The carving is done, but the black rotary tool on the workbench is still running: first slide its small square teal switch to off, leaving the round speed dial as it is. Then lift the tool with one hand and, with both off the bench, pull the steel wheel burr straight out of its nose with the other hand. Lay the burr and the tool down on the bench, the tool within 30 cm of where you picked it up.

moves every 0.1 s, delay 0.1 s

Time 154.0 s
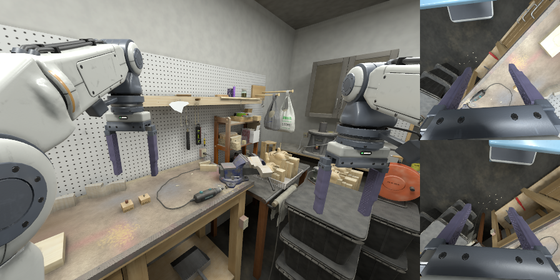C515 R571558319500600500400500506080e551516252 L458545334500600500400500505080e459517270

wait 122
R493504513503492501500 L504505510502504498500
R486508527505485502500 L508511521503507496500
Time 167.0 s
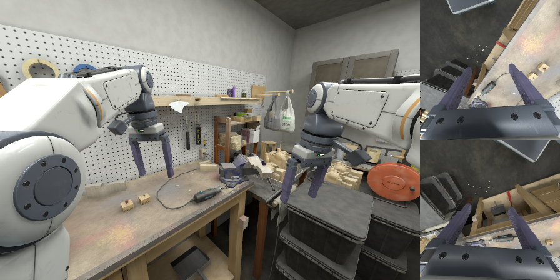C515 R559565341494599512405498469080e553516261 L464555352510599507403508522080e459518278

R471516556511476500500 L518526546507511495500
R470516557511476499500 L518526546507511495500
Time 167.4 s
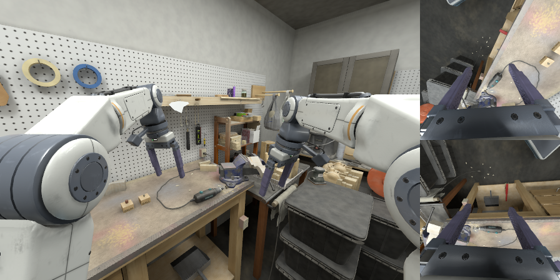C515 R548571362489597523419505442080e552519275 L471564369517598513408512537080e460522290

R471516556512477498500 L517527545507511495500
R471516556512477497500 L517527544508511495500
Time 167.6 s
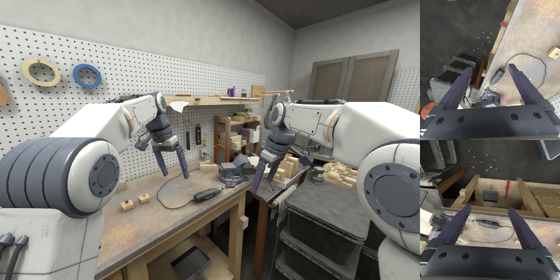C515 R544573369488596526425508434080e552519277 L473567374520597515410512541080e460523293

R471517556512477497500 L517529544508511495500
R471518555512478496500 L517530543508511496500
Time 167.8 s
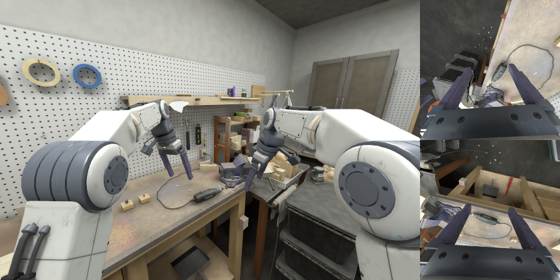C515 R540575378486594531434514426080e551522284 L475572382524596517413513548080e460526298

R471519555513478495500 L517531542508511496500
R471520555513478495500 L516532541509510496500
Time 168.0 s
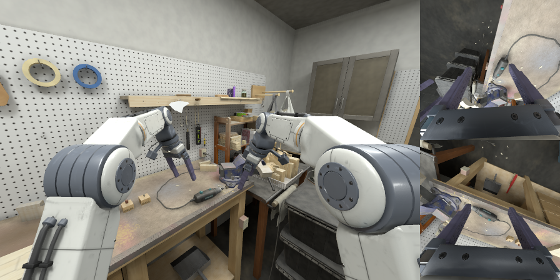C515 R535578387483592535445520419080e550524290 L478577389527594520417513554080e460528303

R471521554514478494500 L516533540509510496500
R472523554514478494500 L515534540509510496500
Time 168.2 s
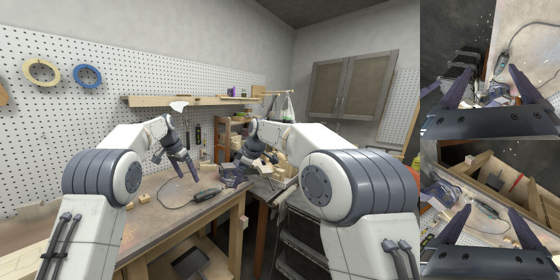C515 R529582398481590540459530414080e548530299 L481584397531592523421511560080e460533309

R472525553514479493500 L515535539509510496500
R472526553514479493500 L514537538509510496500
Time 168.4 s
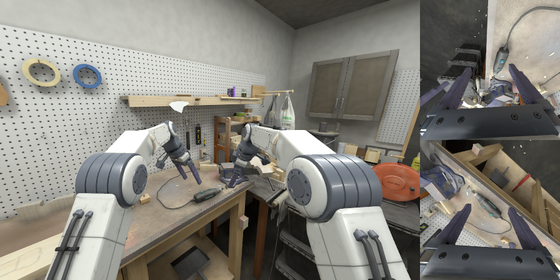C515 R524586407479587545471538412080e546534305 L484589404534590526425510565080e460537314

R473527552514480493500 L514538537509510497500
R473528551514480492500 L514538535509510497500
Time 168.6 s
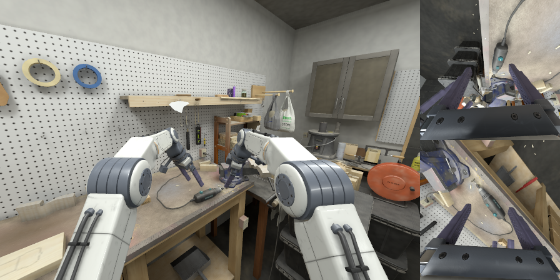C515 R519591415477584549483546413080e544540311 L486595410538588528429508570080e461541319

R474529550515480491500 L513537533510510497500
R476529547515480491500 L512536530510509497500
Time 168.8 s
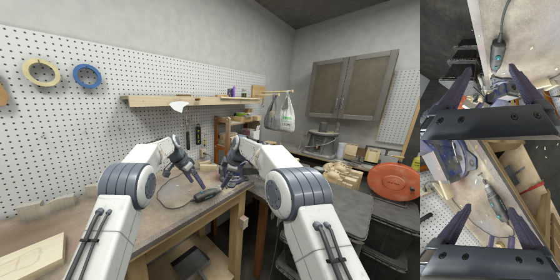C515 R515596423475582552495553415080e542547317 L488602415541586530433505574080e461546323

R479526541515481490500 L510532526510509497500
R482521533514482491500 L508526521510508497500
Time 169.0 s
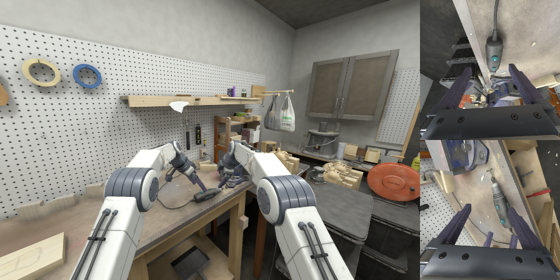C515 R511600431473578556507560420080e540554322 L490608420544584533437502578080e461550326

R488513521511488493500 L505516514507506498500
R494506511
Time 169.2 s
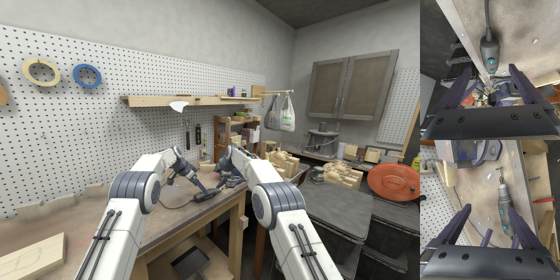C515 R509603435472576559517565426080e539558325 L491611423546581535441499581080e460553327

hold
L500499500501500500500
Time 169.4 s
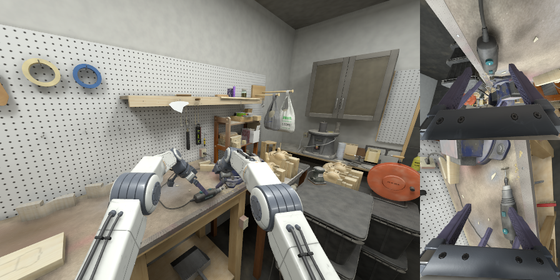C515 R508604436472574560519566428080e539559325 L491612424547581535442498581080e460553328

hold
hold
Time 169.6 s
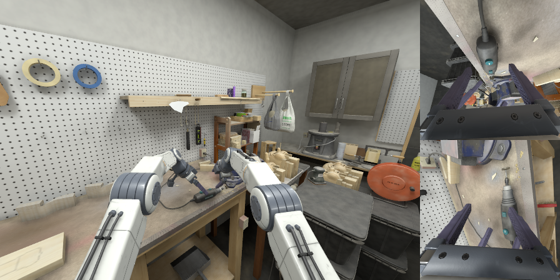C515 R508604436472574561519566428080e539559325 L491612424547581535442498581080e460553328

L500500500
hold
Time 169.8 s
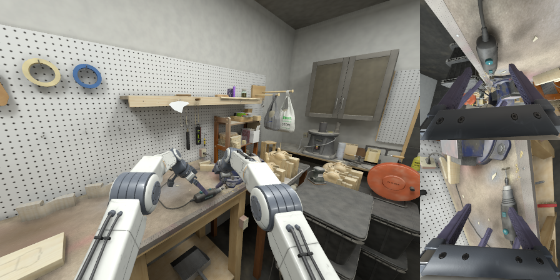C515 R508604436472574561519566428080e539559325 L491611424547581536442498581080e460553328

hold
hold
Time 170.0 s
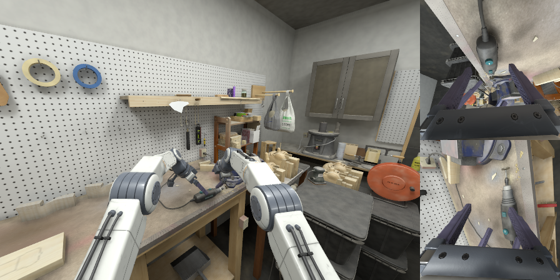C515 R508604436472574561519566428080e539559325 L491612424547581536442498581080e460553328

hold
hold
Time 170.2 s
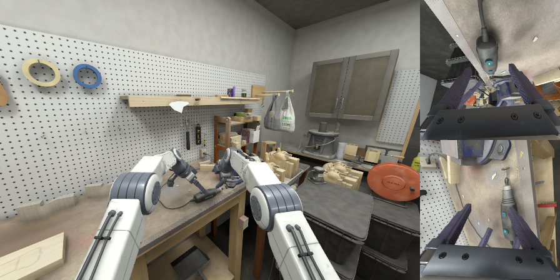C515 R508604436472574561519566428080e539559325 L491612424547581536442498581080e460553328

hold
hold
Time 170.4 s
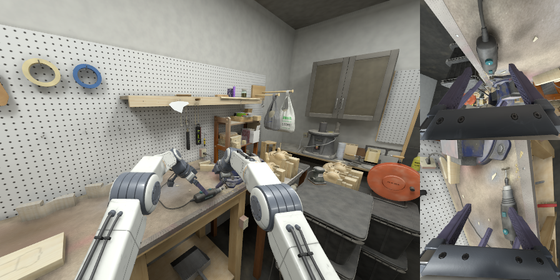C515 R508604436472574561519566428080e539559325 L491612424547581536441498581080e460553328

hold
hold
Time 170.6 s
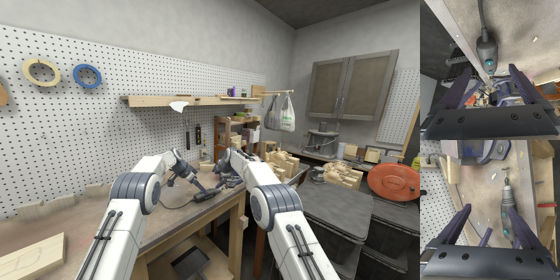C515 R508604436472574561519566428080e539559325 L491612424547581536441498581080e460553328

hold
hold
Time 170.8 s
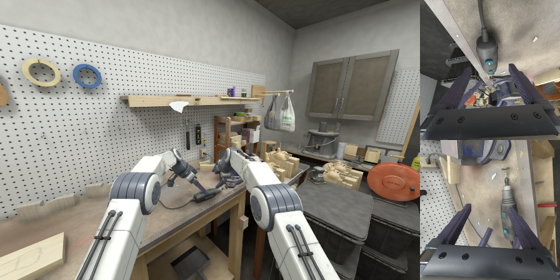C515 R508604436472574561519566428080e539559325 L491612424547581536441498581080e460553328

hold
hold
